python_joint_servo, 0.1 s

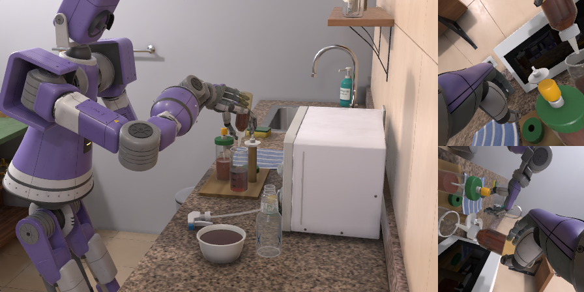R joints 82 21 -71 113 34 -41 -32, 484 158 277, 86 34 -39, -33 94 8, 31, tips 16 22 124, 22 68 125, 5 68 125, -12 67 121. L joints 18 21 21 130 30 -80 -2, 455 319 154, 37 0 -93, -93 0 -37, 38, tips 15 -20 124, 21 -73 125, 4 -73 125, -12 -74 122. Torso joints 510. Base. Camera 763 -1443 646, -21 93 -29, 98 21 -1
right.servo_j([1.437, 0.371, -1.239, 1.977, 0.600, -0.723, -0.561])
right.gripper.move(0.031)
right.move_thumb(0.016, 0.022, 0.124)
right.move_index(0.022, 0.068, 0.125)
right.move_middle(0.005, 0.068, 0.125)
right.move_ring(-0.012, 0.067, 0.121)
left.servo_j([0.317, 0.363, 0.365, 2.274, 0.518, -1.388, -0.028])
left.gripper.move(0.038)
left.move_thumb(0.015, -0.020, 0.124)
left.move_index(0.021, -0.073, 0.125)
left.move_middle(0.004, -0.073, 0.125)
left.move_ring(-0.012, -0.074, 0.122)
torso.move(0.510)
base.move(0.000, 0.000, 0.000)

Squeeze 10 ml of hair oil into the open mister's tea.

right.gripper.move(0.017)
right.move_thumb(0.018, 0.061, 0.108)
right.move_index(0.020, 0.043, 0.116)
right.move_middle(0.005, 0.057, 0.122)
right.move_ring(-0.012, 0.061, 0.119)
